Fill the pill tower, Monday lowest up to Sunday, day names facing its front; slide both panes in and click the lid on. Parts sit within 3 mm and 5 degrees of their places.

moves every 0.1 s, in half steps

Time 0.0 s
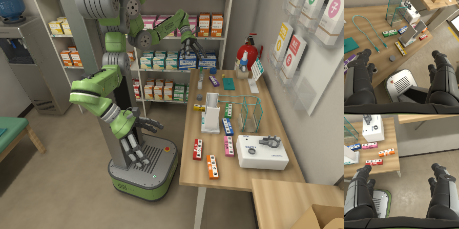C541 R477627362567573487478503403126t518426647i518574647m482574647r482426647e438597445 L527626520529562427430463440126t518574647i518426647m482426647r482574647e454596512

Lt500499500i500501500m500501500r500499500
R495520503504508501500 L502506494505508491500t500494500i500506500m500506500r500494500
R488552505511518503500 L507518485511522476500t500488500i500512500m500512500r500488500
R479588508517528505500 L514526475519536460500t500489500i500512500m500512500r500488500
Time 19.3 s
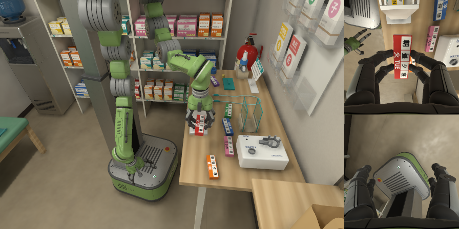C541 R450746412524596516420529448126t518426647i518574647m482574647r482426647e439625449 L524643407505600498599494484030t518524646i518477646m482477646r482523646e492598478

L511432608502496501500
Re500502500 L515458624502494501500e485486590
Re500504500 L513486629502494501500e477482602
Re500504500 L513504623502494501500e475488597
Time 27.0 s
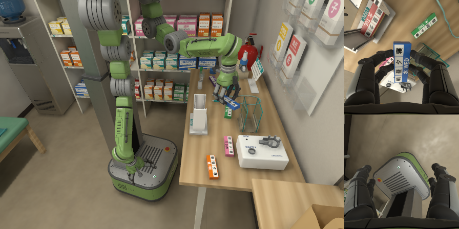C541 R450746412524596516420529448126t518426647i518574647m482574647r482426647e439625449 L556640440509600500580493559031t518524646i518477646m482476646r482523646e500594496

L464470502495414509500
L466476502497414510500
L466482502498416508500
L466486500498416508500
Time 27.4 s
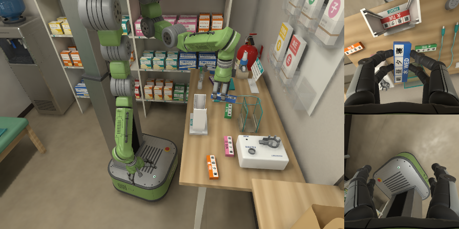C541 R450746412524596516420529448126t518426647i518574647m482574647r482426647e439625449 L549634440503600500532499595031t518524646i518477646m482476646r482523646e498587497

L464490502500416508500
L464492502502414509500e490484505
L464496502502414507500e491496503
L465498500502416507500e491504503
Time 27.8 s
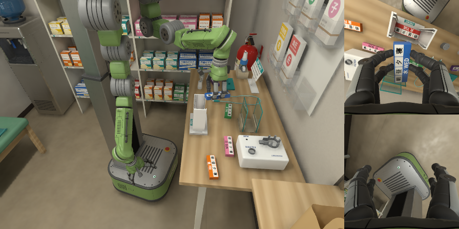C541 R450746412524596516420529448126t518426647i518574647m482574647r482426647e439625449 L542633440498600501473499596031t518524646i518477646m482476646r482523646e496584498

L466498502504416507500e493506504
L463500504506416508500e493506504
L464502502506416508500e491506503
L464506502508416507500e490506505
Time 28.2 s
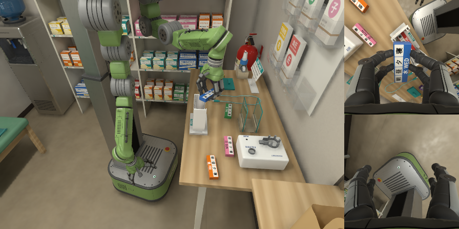C541 R450746412524596516420529448126t518426647i518574647m482574647r482426647e439625449 L536633440493600501429494570031t518524646i518477646m482476646r482523646e494585499

L466510502508418507500e492506506
L468514501508424507500e492508506
L477522501506442506500e494512505
Re499498496 L485526502505462504500e495516503
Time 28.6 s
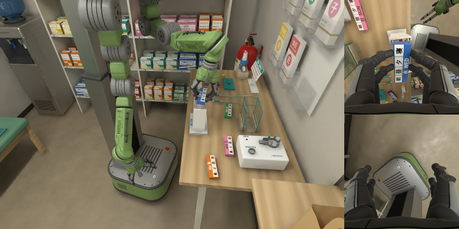C541 R450746412524596516420529448126t518426647i518574647m482574647r482426647e439626449 L529637440487599501403487519031t518524646i518477646m482476646r482523646e492587500

L491518502
L495506503500494500500
hold
hold
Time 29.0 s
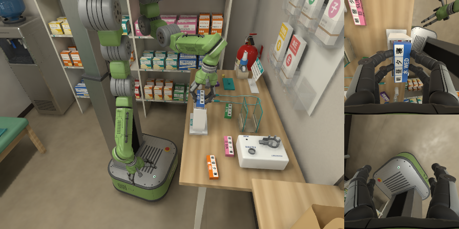C541 R450746412524596516420529448126t518426647i518574647m482574647r482426647e439625449 L528639440486599501402486510031t518524646i518477646m482476646r482523646e491589501

L499502502501498498500
L499506502
L499508502501498498500
L499508502
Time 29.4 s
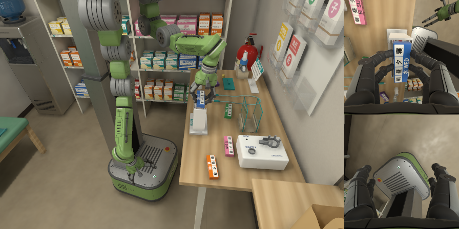C541 R450746412524596516420529448126t518426647i518574647m482574647r482426647e439625449 L528640440487599501401487509031t518524646i518477646m482476646r482523646e491589501

L499512502
L499520502
L499532502
L498546501
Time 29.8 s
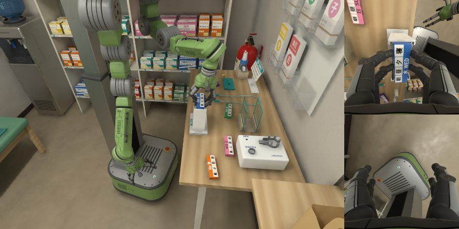C541 R450746412524596516420529448126t518426647i518574647m482574647r482426647e439625449 L528645440487599501401487509031t518524646i518477646m482476646r482523646e491592501

L499560502
L499572502
L499572502
L499566502
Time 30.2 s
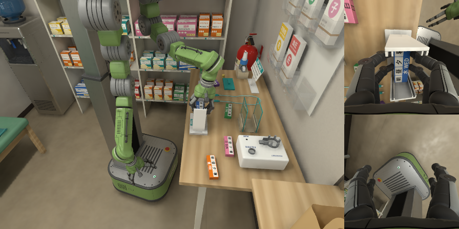C541 R450746412524596516420529448126t518426647i518574647m482574647r482426647e439625449 L528659440487599502401487509031t518524646i518477646m482476646r482523646e491598501

L498550501
L499534502t500491497i500516495m500516495r500483495
L499518502t500497500i500505499m500506499r500494499
Lt500501500i500499500m500499500r500501500e499510502
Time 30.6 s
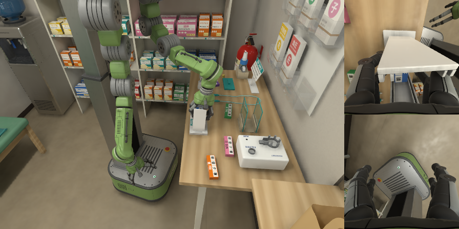C541 R450746412524596516420529448126t518426647i518574647m482574647r482426647e439625449 L528667440487599501401487509032t518524646i518477646m482476646r482524646e491601501

L498500501t500501500r500501500
Lt500501500i500498500m500498500r500501500
Lt500501500i500498500m500498500r500501500
Lt500501500
L499494502
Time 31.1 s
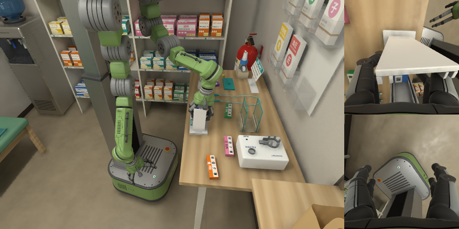C541 R450746412524596516420529448126t518426647i518574647m482574647r482426647e439625449 L528667440487599501401487509037t518527646i518474646m482473646r482526646e491602502

L499466502t500501500i500499500m500499500r500502500
L499432502t500501500i500498500m500499500
L499398502t500502500m500498500r500502500
L501380504t500503500i500497500m500497500r500503500
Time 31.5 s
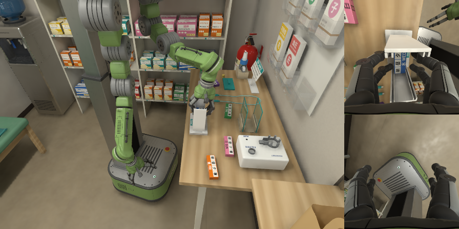C541 R450746412524596516420529448126t518426647i518574647m482574647r482426647e439625449 L528655440488599501401488509039t518528646i518472646m482472646r482528646e491597502

L510384509
L524404518499502498500
L550436534494506492500e510480514
Re500496494 L574462552488508484500e508514528
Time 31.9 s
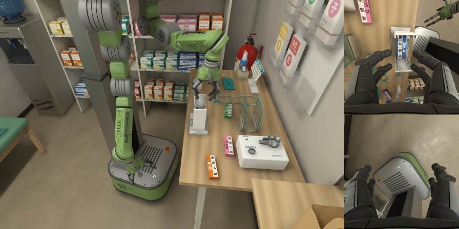C541 R450746412524596516420529448126t518426647i518574647m482574647r482426647e439626449 L533635443490600499401491511044t518530646i518470646m482470646r482530646e492588503

L591486565482510471500
L598502570476510461500
L600524570485510468500
L601538568499510481500
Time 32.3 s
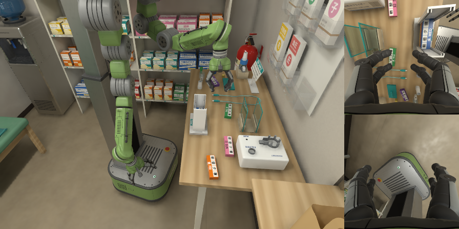C541 R450746412524596516420529448126t518426647i518574647m482574647r482426647e439625448 L553635456510598485402513517044t518530646i518470646m482470646r482530646e491598512

L593564558516510503500
L582588546524508516500
L560606531519506518500
L534614519513504512500
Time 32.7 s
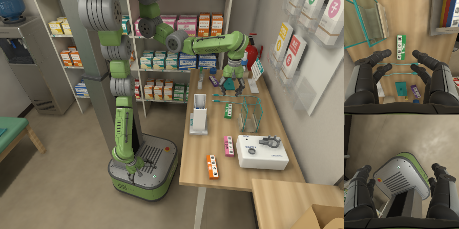C541 R450746412524596516420529448126t518426647i518574647m482574647r482426647e439625448 L570652466503600497403503524044t518530646i518470646m482470646r482530646e504600509

L512598510506502506500e519532493
Re500500500 L501570504
L498536501
hold
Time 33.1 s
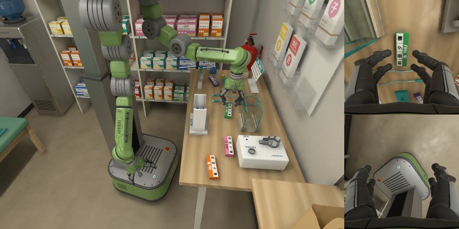C541 R450746412524596516420529448126t518426647i518574647m482574647r482426647e439625448 L572667468499600500403499525044t518530646i518470646m482470646r482530646e506604508

L498502499
hold
hold
hold
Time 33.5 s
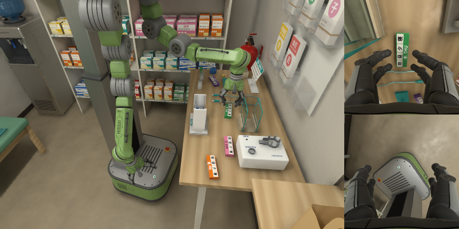C541 R450746412524596516420529448126t518426647i518574647m482574647r482426647e439625448 L572667467500600500403500525044t518530646i518470646m482470646r482530646e506604508

L498526501t500499500i500502500m500502500r500498500
L498552501t500494499i500508499m500508499r500491498
L498564501500502500500t500498500i500502500m500502500r500497500
L500552500t500494499i500508499m500508499r500491498
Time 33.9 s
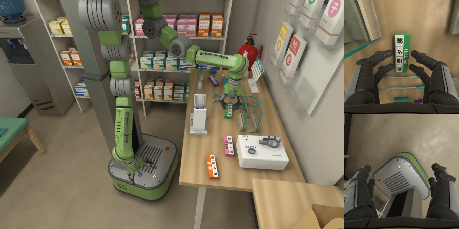C541 R450746412524596516420529448126t518426647i518574647m482574647r482426647e439625448 L572676467499600500403499526036t518527646i518475646m482474646r482525646e506606507

L498534501t500498501i500502501m500502501r500498501
L498512501t500496501i500503501m500503501r500500501
Lt500499500i500503500m500503500r500497500
L498502501t500492497i500512496m500513496r500487496
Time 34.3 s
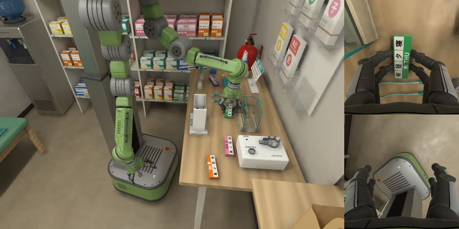C541 R450746412524596516420529448126t518426647i518574647m482574647r482426647e439625448 L572680467500600500403500526033t518525647i518475647m482475647r482525647e507608507

Lt500487495i500521492m500521492r500478492
Lt500486495i500522492m500522492r500477492
L498494501r500478492
L498470501
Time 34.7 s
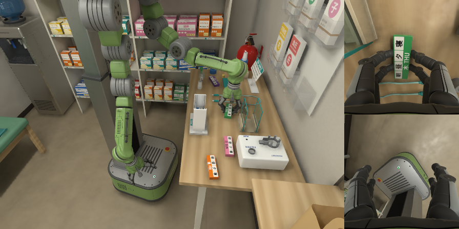C541 R450746412524596516420529448126t518426647i518574647m482574647r482426647e439625448 L571680468500600500403500526030t518524646i518477646m482477646r482523646e506608507

L499438502
L500406500
L496388499e498472499
L487378494500498500500
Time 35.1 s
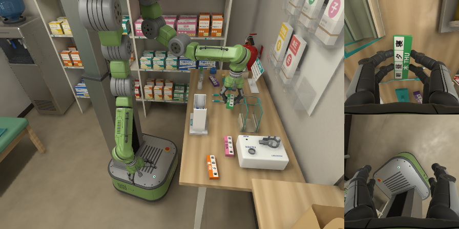C541 R450746412524596516420529448126t518426647i518574647m482574647r482426647e439625448 L571664467500600500403500526030t518524646i518477646m482477646r482523646e505604508

L474380488
L455390476502496501500
L437402466501494502500
L417422456501492502500
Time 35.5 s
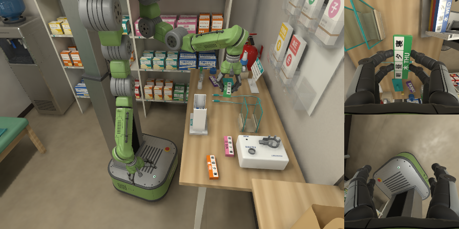C541 R450746412524596516420529448126t518426647i518574647m482574647r482426647e439625448 L561639462501600500403501523030t518524646i518477646m482477646r482523646e501595507

L404444450499490502500
L395468445499488502500
L392484442501488502500e456490495
L392502442501490502500e461506492
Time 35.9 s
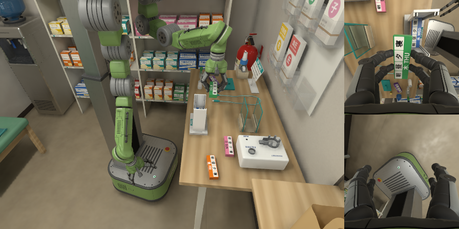C541 R450746412524596516420529448126t518426647i518574647m482574647r482426647e439625448 L541633451501600500401501515030t518524646i518477646m482477646r482523646e492590507

L401514447499490502500e466514494
Re501500502 L428528463499492502500e475518499
L458530479
L481524492
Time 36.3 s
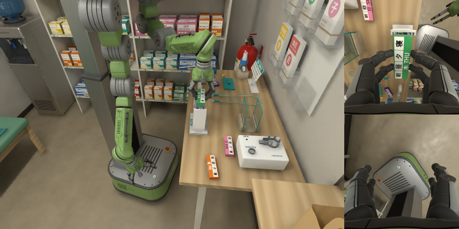C541 R450746412524596516420529448126t518426647i518574647m482574647r482426647e439625449 L528639444501600500401501511030t518524646i518477646m482477646r482523646e487594506

hold
hold
hold
L499506502498498501500
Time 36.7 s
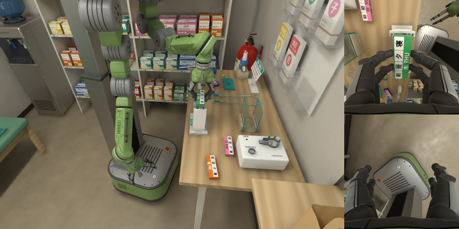C541 R450746412524596516420529448126t518426647i518574647m482574647r482426647e439625449 L528639443500600500401500511030t518524646i518477646m482477646r482523646e486594506

L499514502498496501500
L499520502
L499526502
L499540502
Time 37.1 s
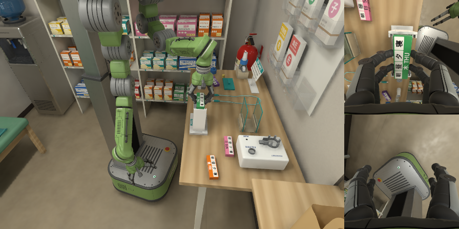C541 R450746412524596516420529448126t518426647i518574647m482574647r482426647e439625449 L528644443499600499400499509030t518524646i518477646m482477646r482523646e486596507

L499556502
L499568502
L499572502
L498560501
